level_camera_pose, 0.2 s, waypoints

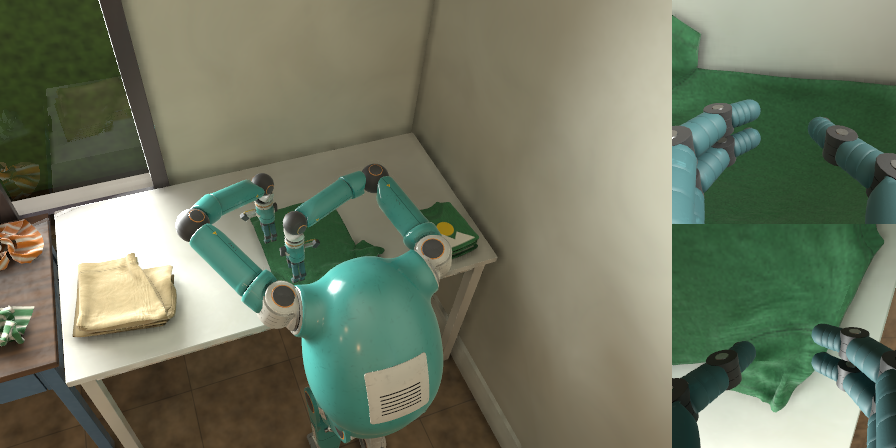R -84 1527 1102, -3 100 -3, 39 -1 -92, 40, tips 0 -29 146, 12 28 146, -12 28 147. L -183 1517 1253, 0 100 -2, -39 2 92, 34, tips 0 26 146, 12 -25 147, -12 -25 147. Base. Camera 1608, 3 76 65, 100 -4 0
R479882526497600497539499408040t500500500i500500500m500500500 L454879563500600498461502592034t500500500i500500500m500500500 B500500500

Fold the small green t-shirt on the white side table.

R472882525493599492538496408041i500499500 L450881570501600499461501592035
